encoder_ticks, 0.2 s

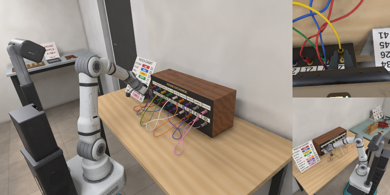R joints -17 10 114 -37 31 60, 600 98 85, 55 -15 -82, 26 97 0, 13. Torso joints 290. Base. Camera -279 -789 682, 63 65 -43, 68 -72 -11
1850,2167,3343,1628,2397,2732,13,290,0,0,2048

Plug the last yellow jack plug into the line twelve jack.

1850,2166,3346,1627,2396,2734,0,290,0,0,2048
